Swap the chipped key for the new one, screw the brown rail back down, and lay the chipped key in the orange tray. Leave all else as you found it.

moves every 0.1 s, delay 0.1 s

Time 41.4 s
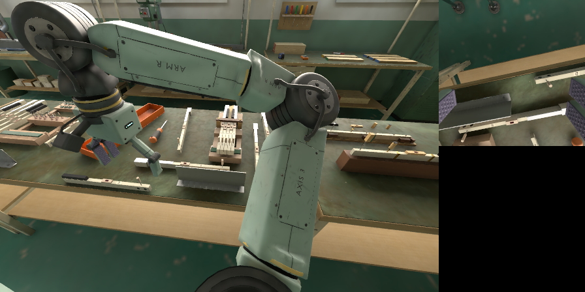C541 R451568312500600500406500534120e536535318

hold
R500497500
R500490500e500491500
R500482500e500482500
R500476500e500476500
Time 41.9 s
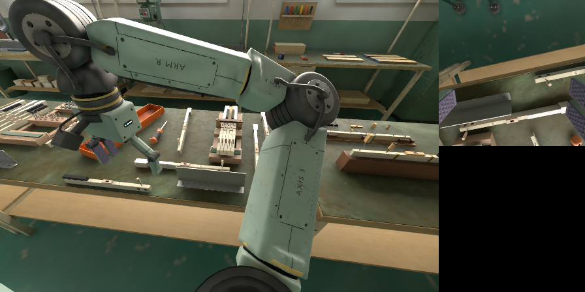C541 R451567312500600500406500534120e536536318

R500476500e500476500
R500478500e500477500
R500485500e501483501
hold
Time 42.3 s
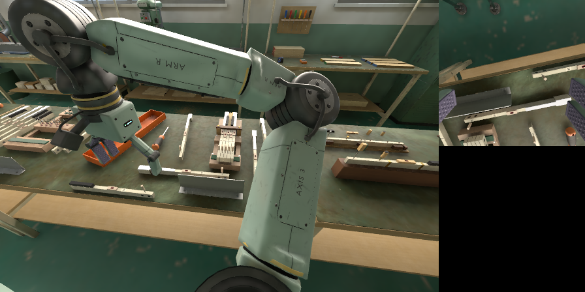C541 R451567312500600500406500534120e536535318

hold
hold
hold
hold
B501501501
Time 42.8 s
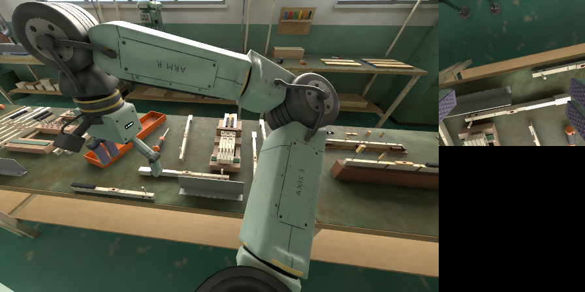C541 R451568312500600500406500534120e536535318

B507506507
B516515517
B526525527
B534533536
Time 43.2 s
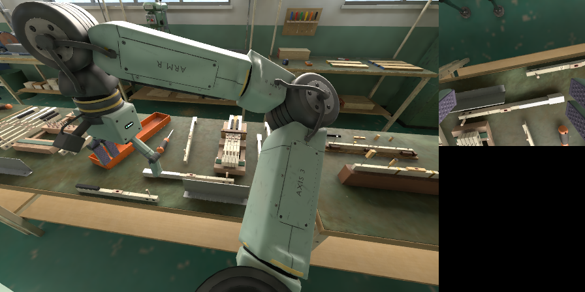C541 R451568312500600500406500534120e538535316

B539537541
B539538541
B538537540
B533531535
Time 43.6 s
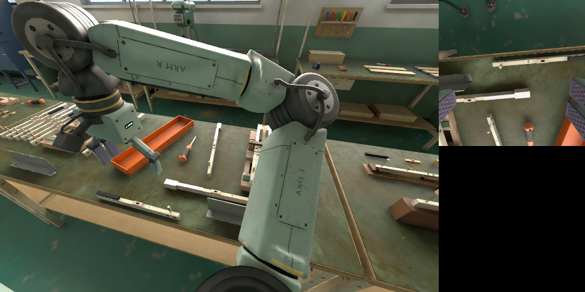C541 R451568312500600500406500534120e539535315

B525523526
B515514516
hold
hold
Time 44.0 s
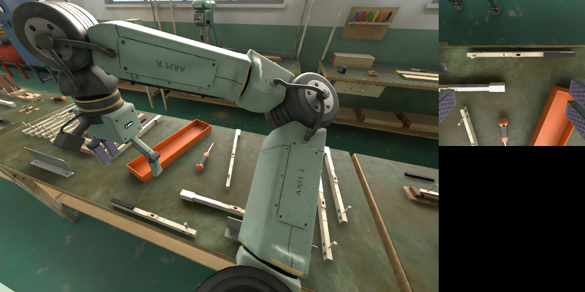C541 R451568312500600500406500534120e537535317

hold
hold
hold
hold
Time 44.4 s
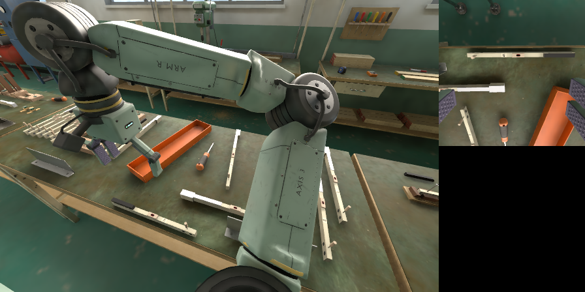C541 R451568312500600500406500534120e536535318

hold
R509510519500523500460
R517519538500545500460e522504492
R523523546500555500460e524509494
R522524546500556500460e521509494
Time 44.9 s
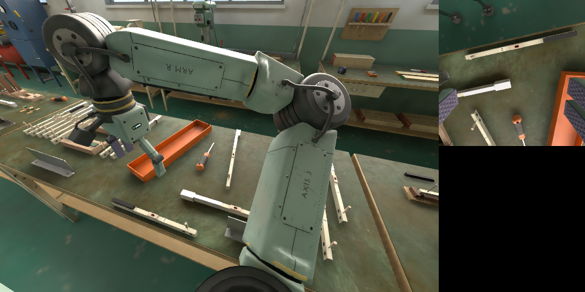C541 R454572320500600500421500561115e541535316

R522523546500556500460e517512497
R522523546501556500460e514508496
R522524547501556500463e512505496
R521523546501555500500e509511501
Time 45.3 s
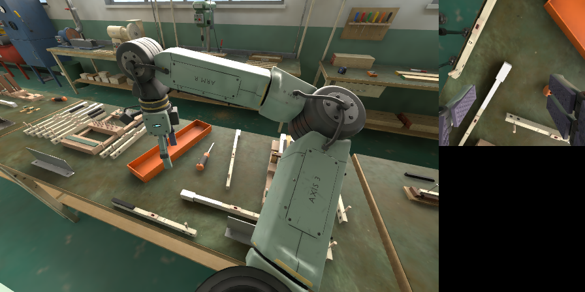C541 R463581339500600499491501600080e548539314

R521523545500555500500e506511502
R522524547500557500500e503505500
R522523546501556499500e501512505
R521522545501556499500e499515508
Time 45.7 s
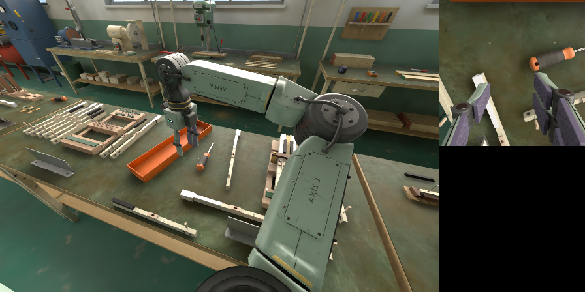C541 R473592358500600499566501575052e551543315

R521524545501556500500e497510507
R520525544501555500500e495506506
R514530532501547500500
R509535520501538499500
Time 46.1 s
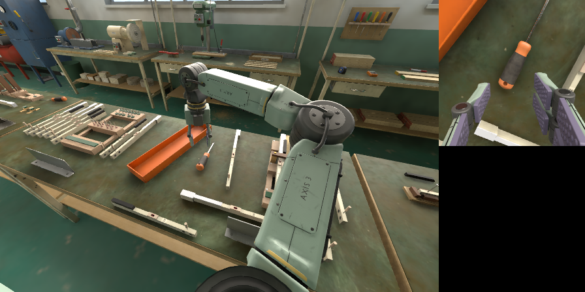C541 R482601377500600499600500505052e549548318

R503524508501521499500
R501509503501508500500
hold
hold
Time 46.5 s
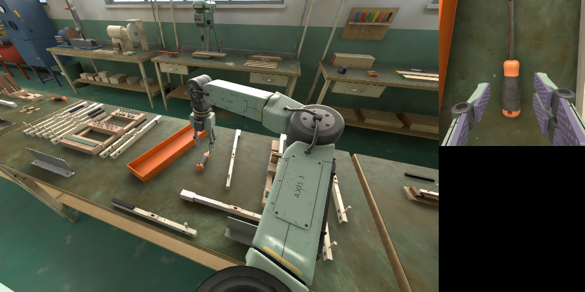C541 R484611382500600500595500469052e549551319

R495513488
R491527478
R493537479
R496538488
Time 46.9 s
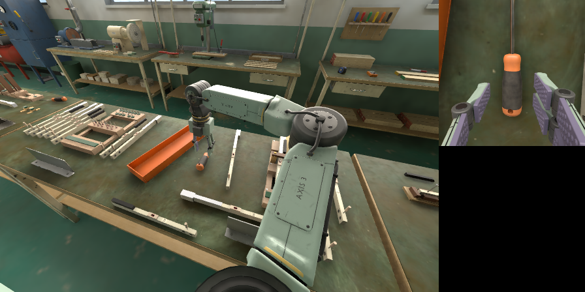C541 R482616378500600500595500470052e551552319

R498528495
R499516499
R500507500
hold
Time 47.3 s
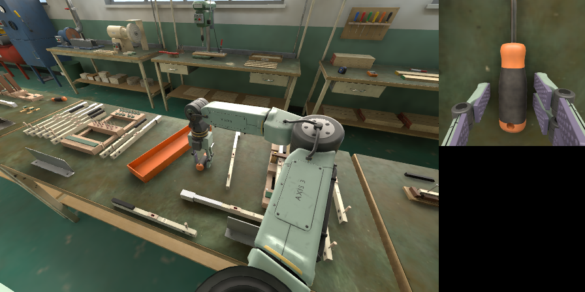C541 R481628375500600500595500470052e552557319

R500500500
R500500500500500500475
hold
R500500500
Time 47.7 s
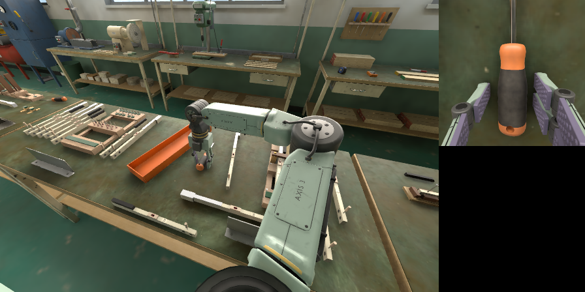C541 R481629375500600500595500470051e552557320

hold
hold
hold
hold
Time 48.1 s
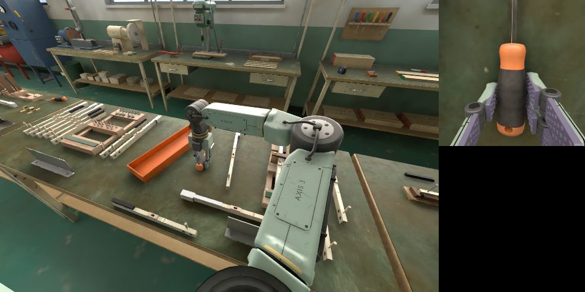C541 R481629375500600500595500470032e552557320

R500500500500500500494
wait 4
R500480500498500500500
R501460500497501501500
R507451500496506502500
R516457501496514502500
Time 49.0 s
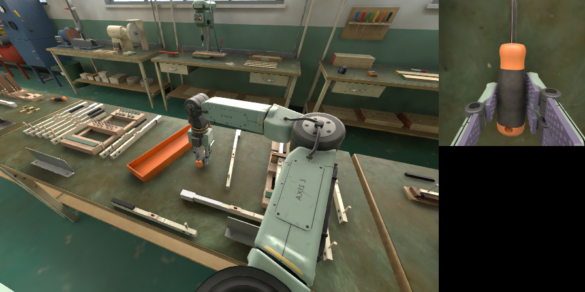C541 R481622374499600498595500469032e552554319

R526472502496531502500
R533483503497548502500e521498484
R538490503498557502500e527503480
R541494504498558502500e527498476
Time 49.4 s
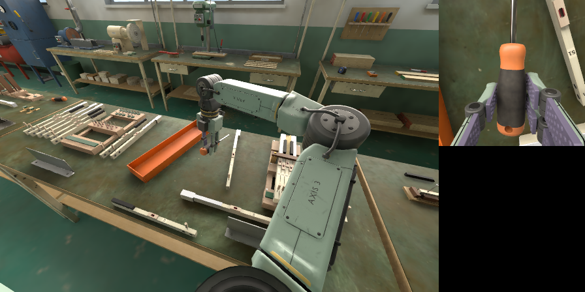C541 R491608375494600494574501432032e557549313

R543495504498559502500e528500474
R540496503499555504500e528504474
R532502502500543510500e530511472
R522507500502528516500e532519469
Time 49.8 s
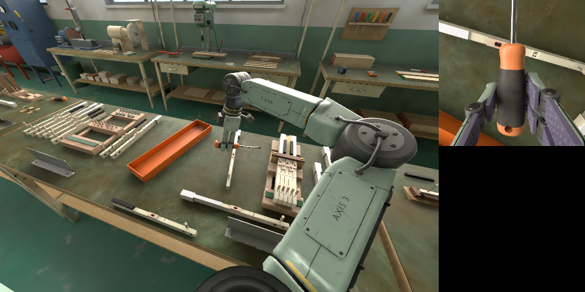C541 R508606377487599500500500400032e569550303

R514513498504517520500e533526466
R509513498506512521500e529528468
R505508499504507514500e518520479
Re507508491
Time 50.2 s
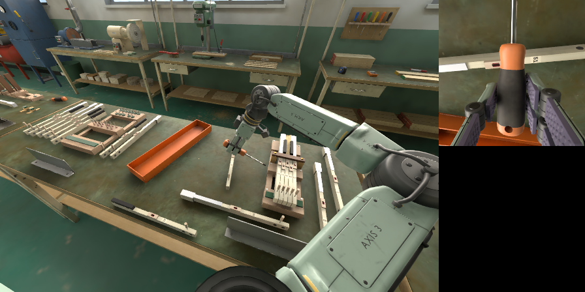C541 R515610376463592513468500405032e582559290

R499500500
hold
hold
hold
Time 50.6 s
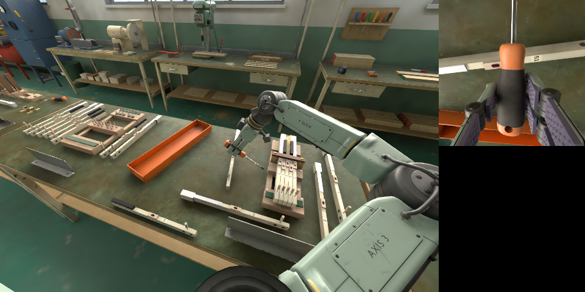C541 R516611376459590515466500406032e583561288

R504503499
R508506497
R509506497
R507502498
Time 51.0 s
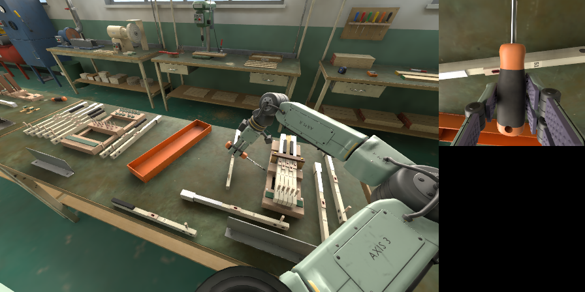C541 R518613375459590515466500406032e584562287

R509491497499500497500
R513482495498500493500
R517477494497500491500
R518478494497500491500
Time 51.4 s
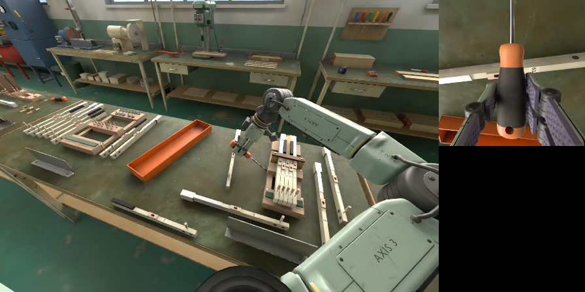C541 R522608374464592513466500406033e584559285

R519480494497500491500
R519482493497500491500
R521484492496500491500
R523486492496500492500
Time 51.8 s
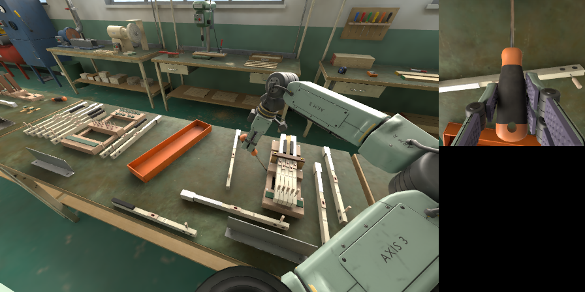C541 R530600371476597509466501406032e582549284

R525488491496500491500e499494496
R526491491497500491500e502502498
R526494491497500491500e502500496
R527496491496500492500
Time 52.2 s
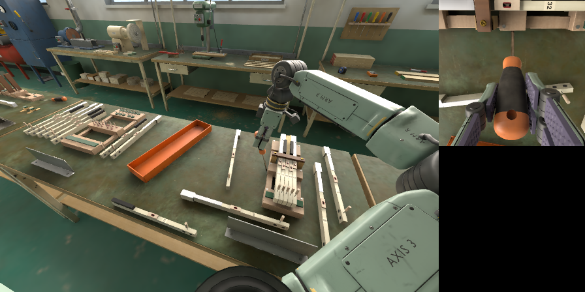C541 R540594368488599505467501406032e581546282

R527499491496500491500
R525501491496501492500
R517502494
R507503498499500498500
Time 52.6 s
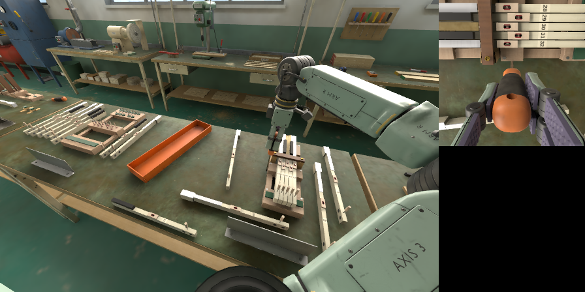C541 R550593364499600500466500406031e581543280

hold
hold
hold
R499502501500500500490
hold
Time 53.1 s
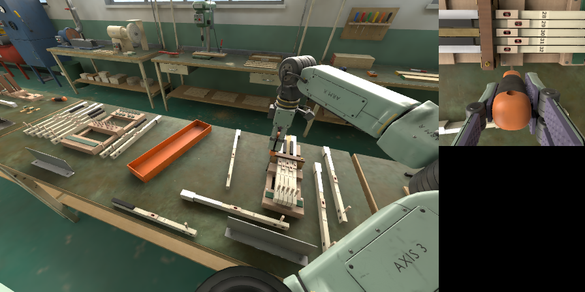C541 R551593364500600500466500406031e581542279

hold
R500502500
hold
hold
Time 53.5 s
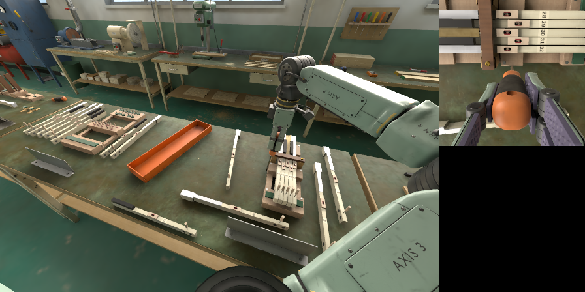C541 R551593364500600500466500406031e581542279

hold
R498480501
R498458503
R505447511
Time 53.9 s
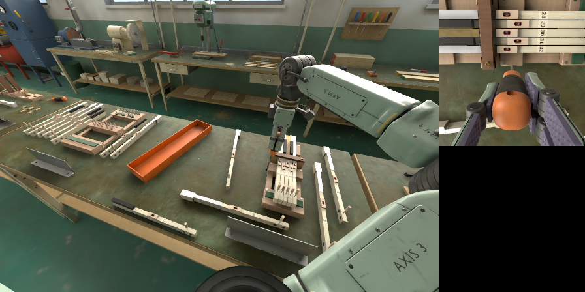C541 R551590364500600500466500406031e580541279

R513455518
R516470522
R514484519
R508494511
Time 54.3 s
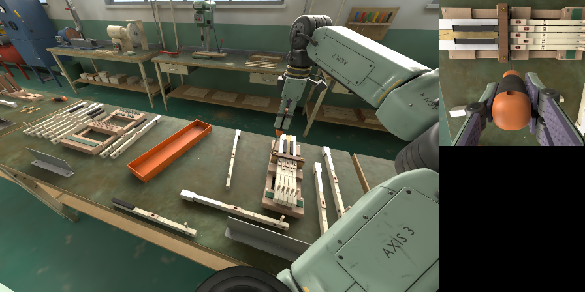C541 R555572370499600500466499406031e573535285

R503499504
hold
hold
R503504499500505500500
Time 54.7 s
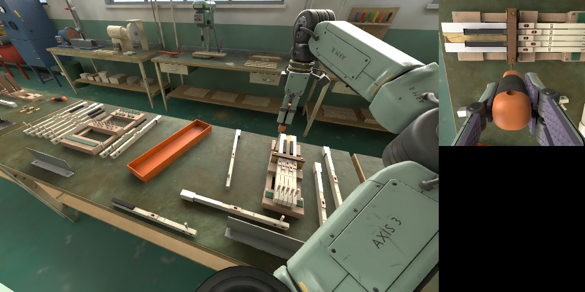C541 R557570373500600500466500406031e572535288

R506507498500509500500
R505507498500507500500
R502506499500503500500
R500505500
